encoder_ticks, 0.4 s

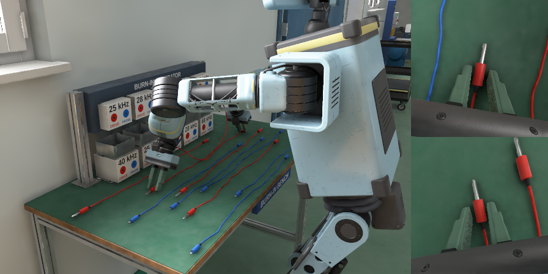R joints 101 45 -118 80 -114 77 -44, 512 -447 15, 0 -51 -86, -100 0 0, 22. L joints 104 20 -124 80 -102 81 -25, 510 248 15, 0 50 -86, 100 0 0, 23. Torso joints 472. Base. Camera -240 1129 624, 49 -80 -35, -85 -52 0
3192,2560,701,2958,749,2919,1550,22,3228,2279,636,2955,886,2975,1768,23,472,0,0,2048

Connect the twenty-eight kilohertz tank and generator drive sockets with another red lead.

3190,2558,701,2955,748,2918,1551,0,3229,2279,635,2956,883,2973,1765,0,471,0,0,2048
